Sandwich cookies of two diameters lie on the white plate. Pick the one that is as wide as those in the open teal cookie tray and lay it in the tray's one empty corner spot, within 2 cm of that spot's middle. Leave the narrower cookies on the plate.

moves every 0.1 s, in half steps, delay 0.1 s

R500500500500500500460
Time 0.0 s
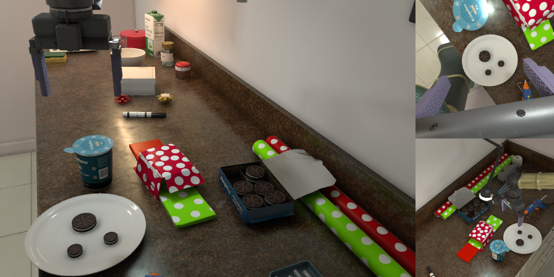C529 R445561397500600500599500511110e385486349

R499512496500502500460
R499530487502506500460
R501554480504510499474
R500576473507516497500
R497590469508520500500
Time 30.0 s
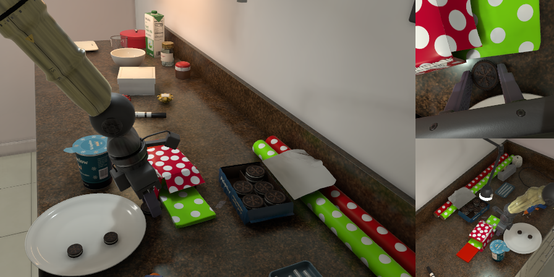C529 R474623397524596514552500414038e413507369

hold
R503490497
R503480497
R502476499
R502478500
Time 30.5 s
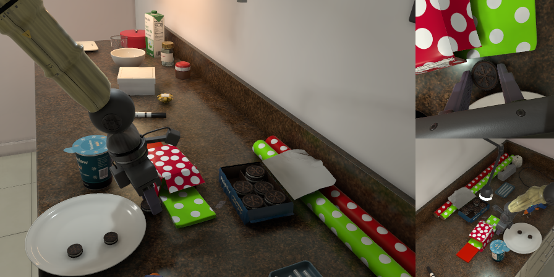C529 R474620396524596514551500414038e412506369

R502488500
hold
R499498498
R498498500
R498500501
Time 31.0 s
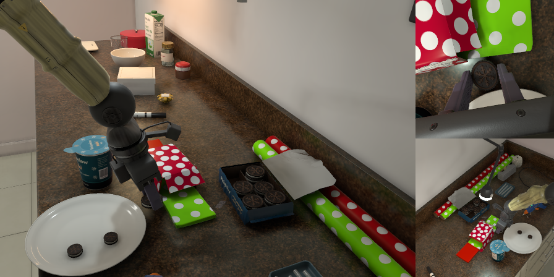C529 R474618396524596514551500414038e410504368

R500500500
hold
R501500502
R499502506
R497500503
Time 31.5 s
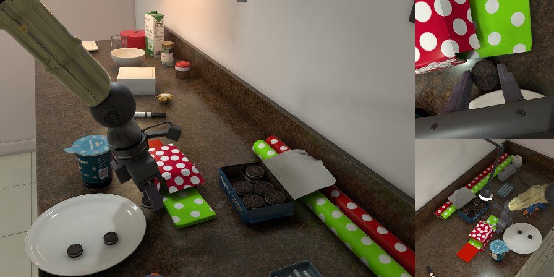C529 R475618396524596514551500414038e411504368

hold
hold
R500478500500494500500
R502454499500488500500
R515436499500482500500
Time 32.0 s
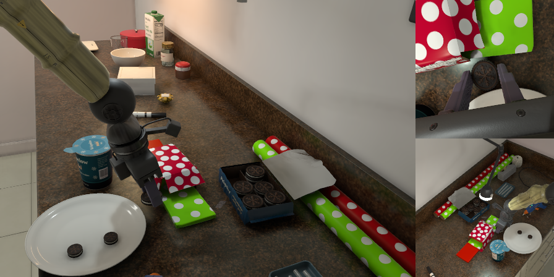C529 R474616397523596514553500415038e410504368

R530436505500480500500
R552456514502476500500
R567478522502474500500
R576494528500474500500
R577500533500476500500
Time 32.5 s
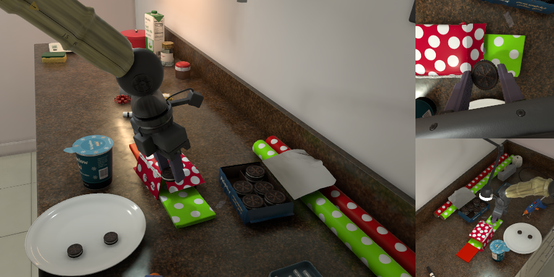C529 R484603400520596520569501428038e413503363

R574500534500478500500
R572500534500480498500
R570500541500480498500
R570502543500480500500
R564506542500480500500
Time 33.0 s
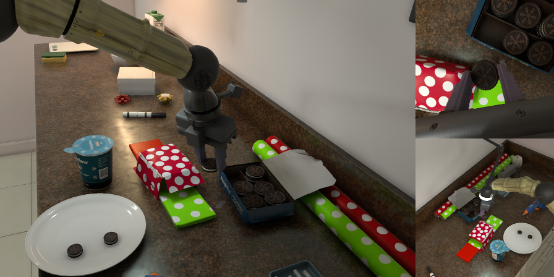C529 R506603411515596523584500445038e428520366

R559512539502482499500
R547516534502486499500
R537522525500490498500
R523518516500494498500
R509508506
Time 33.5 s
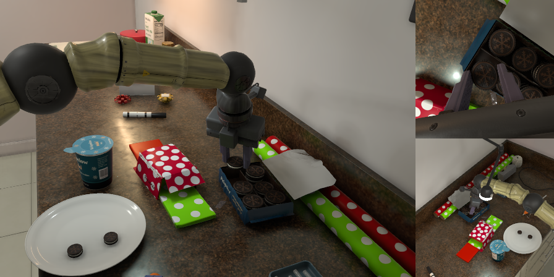C529 R519608420511596525590501457038e441545371

R503498497
R500498500
R499500506
R497500505
R498502501
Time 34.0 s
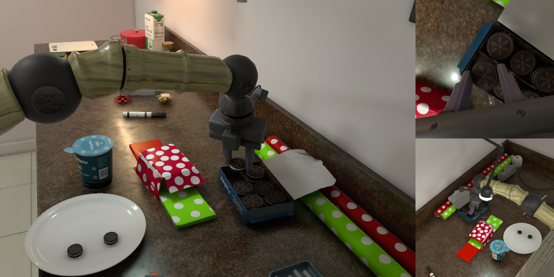C529 R520609420512596525591500458038e442548371

R500506502
R503512503500498500500
R504514501
R502514499500498500500
R502510499
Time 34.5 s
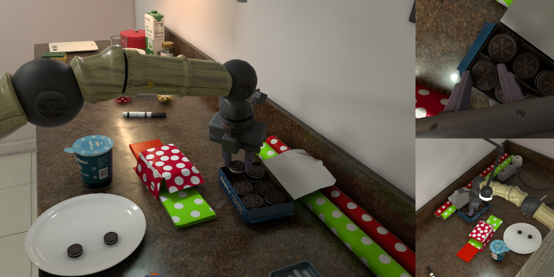C529 R520611420511596525591500459038e442550371

R502508499
R500506500
R499504498
hold
R502500499
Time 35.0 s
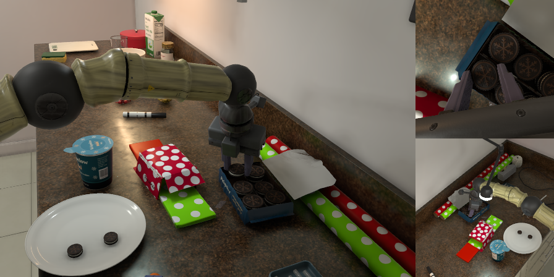C529 R520613421511596526591500459038e443551372

hold
hold
hold
hold
hold
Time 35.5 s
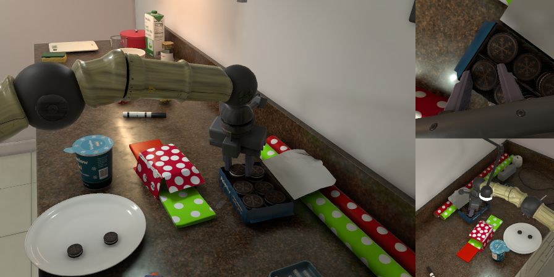C529 R520613420511596525591500459038e443552371

R497498503
R495498505
R498498500
R501498496
hold
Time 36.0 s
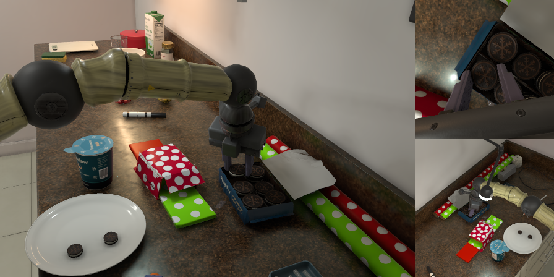C529 R520613420511596525591500459038e443551371

R497500505
hold
hold
R500500500
hold
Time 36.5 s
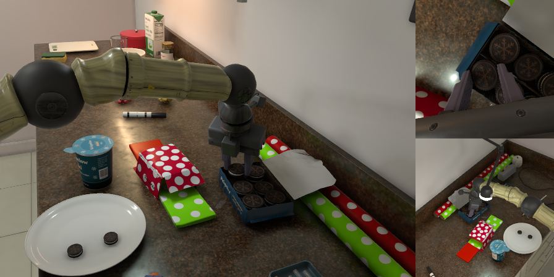C529 R519613421511596525591500459038e443551372

hold
hold
R501498496
hold
hold
hold
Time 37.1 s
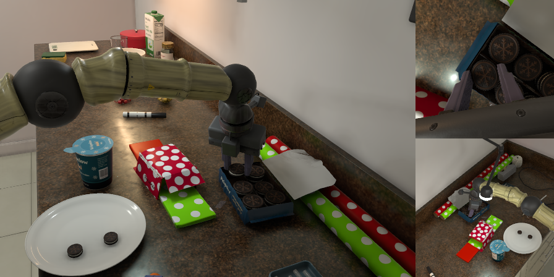C529 R519613421511596525591500459038e443551372

R500500498
R502500499
hold
hold
R500500498
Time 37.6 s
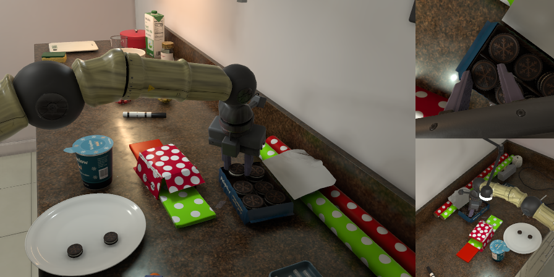C529 R520613421511596525591500459038e443551372

R500500498
R501500496
R501498494
R501498494
R501498494
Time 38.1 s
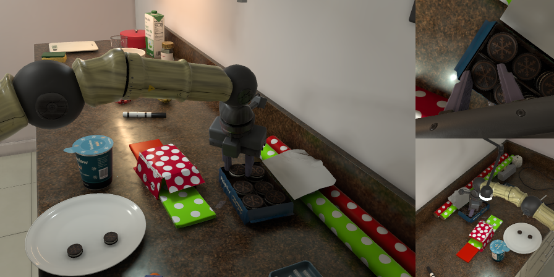C529 R520613420511596525591500459038e443551371

R501498496
R500500500
R499500504
R500500502
hold
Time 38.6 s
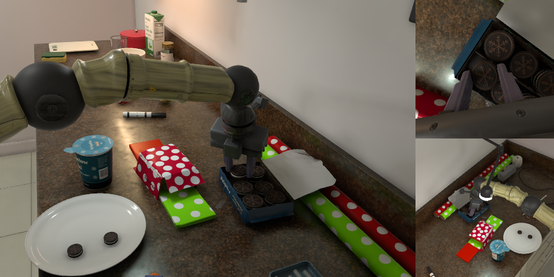C529 R520613419511596525591500459038e443551371

hold
hold
R500498498
R501498496
R503498495
hold
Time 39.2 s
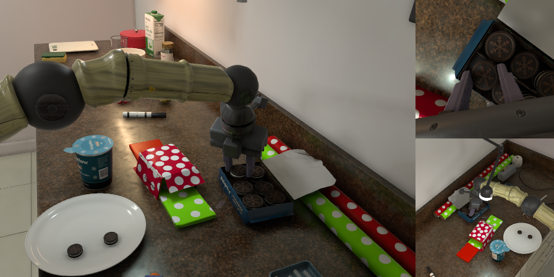C529 R520613419511596525591500459038e443551371

hold
hold
R499498496
hold
hold
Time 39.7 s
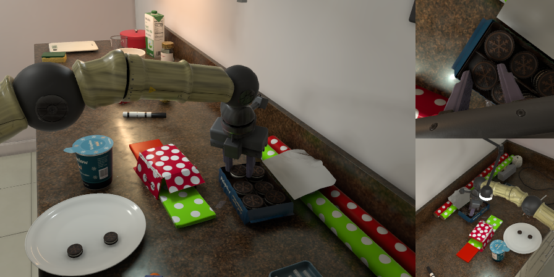C529 R520613419511596526591500459038e443551370

hold
hold
hold
hold
hold
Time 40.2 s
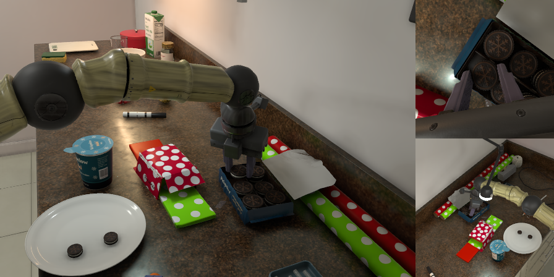C529 R520613419511596525591500459038e443551370

hold
hold
hold
R500498500
R500498498
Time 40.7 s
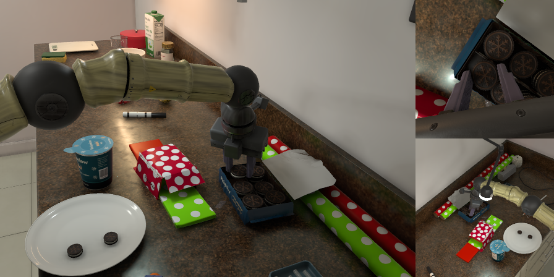C529 R521613418511596525591500459038e443551370

R500500502
R497502505
R497502505
R499502504
R500504502
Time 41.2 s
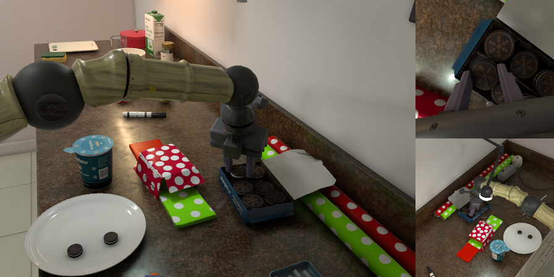C529 R520613419511596526591500459038e443551371

R500506500
R500506500
R500508498
R500508498500502500500
R497506495500506500500
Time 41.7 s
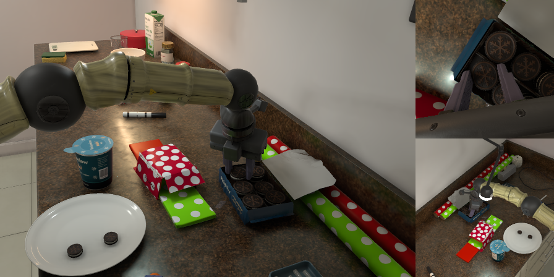C529 R520615420511596525591500459038e443552371

R495502497500510500500
R495502497500514500500
R498504500500512500500
R500506498
R503504497500502498500
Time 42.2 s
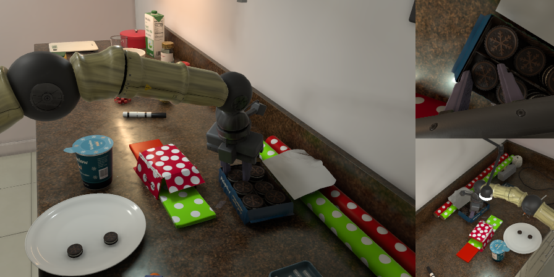C529 R519617419513596524587500451038e442548372

hold
R500500500500500500500
hold
hold
R501498496
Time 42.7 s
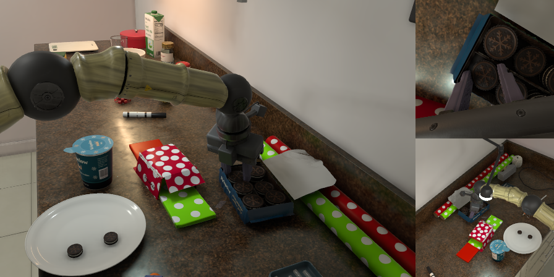C529 R520617419514596524587500450038e442548372

R498498501
R496500507
R496500507
hold
hold
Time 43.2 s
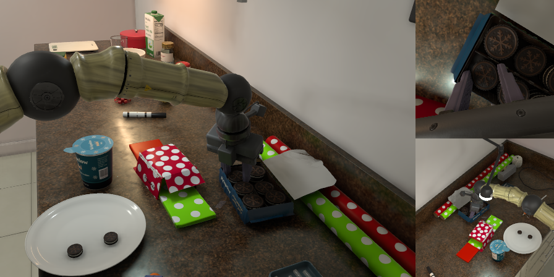C529 R519617419514596524587500450038e442548372

hold
R500500498500500500507
hold
hold
hold
hold
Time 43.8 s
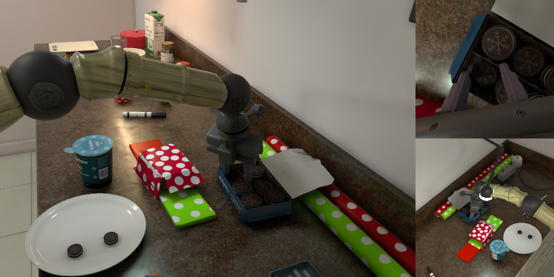C529 R519617420514596524587500451045e441548372

hold
hold
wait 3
R503500497
R501500496
R500500498
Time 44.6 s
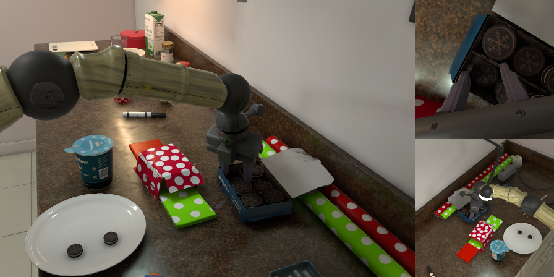C529 R519617420514596524587500451045e441548372

R500500500
R502488499
R503472497
R499452496
R497438497
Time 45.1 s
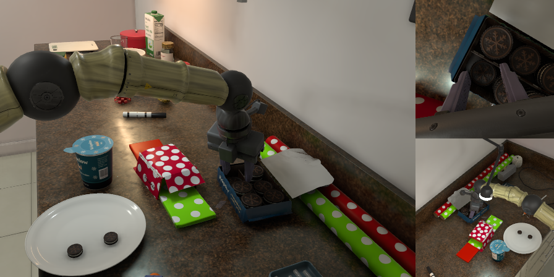C529 R520615419514596524587500450045e441547371

R495444497
R494460499
R496476501
hold
R500498500
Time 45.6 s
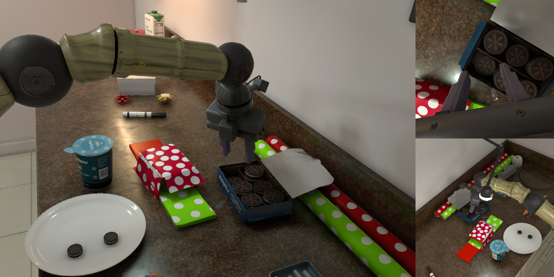C529 R519603419514596524587500450045e440542371

hold
hold
hold
hold
R496500507
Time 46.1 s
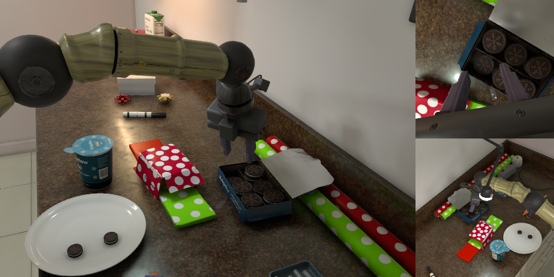C529 R519602418514596524587500450045e440542370

R494500509
R496500507
hold
hold
hold
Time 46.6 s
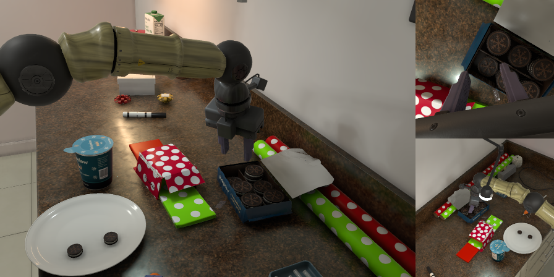C529 R518603420514596524587500451045e439542371

R500498498500500500530
hold
hold
R500500498
hold
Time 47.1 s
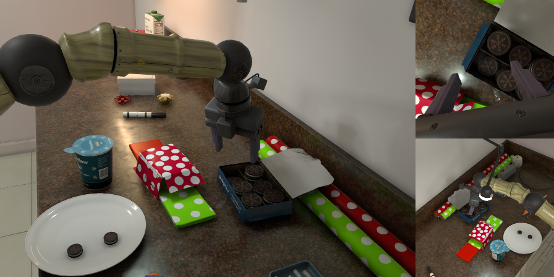C529 R518602420514596524587500451075e439542371

R500500498
hold
hold
hold
hold
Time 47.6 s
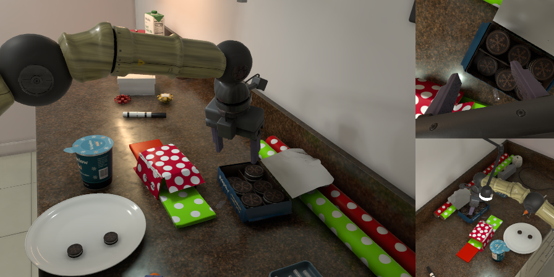C529 R518602419514596524587500450075e439542371

R500500500
R501500496
R501498496
R501498496
R501498494
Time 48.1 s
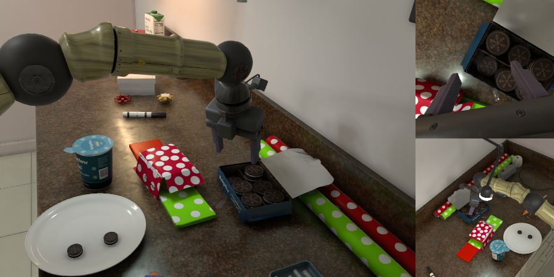C529 R518603419514596524587500451075e440542371

R500500498
R499500504
R497498503
R498498501
hold
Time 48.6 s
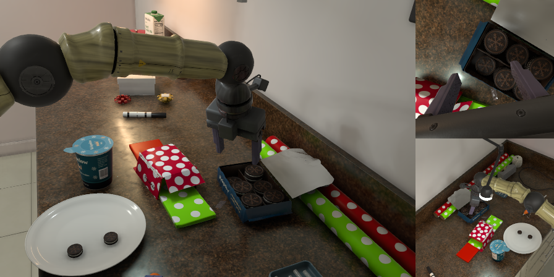C529 R519603419514596524587500451075e440542371

hold
hold
hold
R503500497
hold
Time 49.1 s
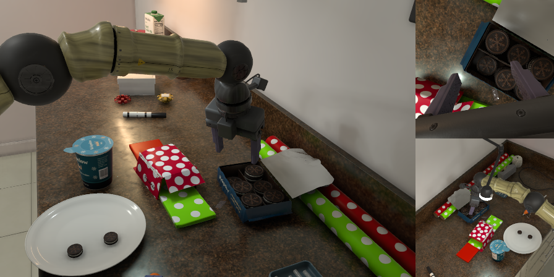C529 R518602419514596524587500451075e439542371

R500500498
R499498498
hold
hold
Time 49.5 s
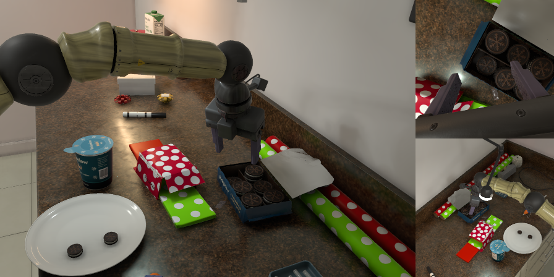C529 R518602419514596524587500451075e439542371

hold
hold
hold
R502500499
hold
hold
R498498501
R499498498
R500498498
hold
R497500505
R498500501
hold
hold
R500500500
hold
R500498498
R501498496
hold
R500500498
hold
R500500500
R502500500
hold
hold
hold
hold
hold
R499498498
hold
R500498502
R498500508
hold
R498500500
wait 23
R501498496
hold
hold
R499500504
R499500504
hold
hold
R500500500
hold
hold
R501500496
hold
R500498498
hold
R500500500
R500500498
hold
hold
hold
hold
R500500500
hold
R500500502
R500498498
R499498498
hold
hold
hold
hold
hold
hold
hold
hold
hold
hold
hold
hold
hold
hold
hold
hold
hold
hold
hold
hold
hold
hold
R501498496
hold
R499500504
hold
R500500502
hold
hold
hold
hold
R501500496
hold
hold
hold
R500498498
R500498498
hold
hold
R502500500
R502500500
hold
hold
R499498498
R497500503
R497500505
hold
hold
R500500500
done
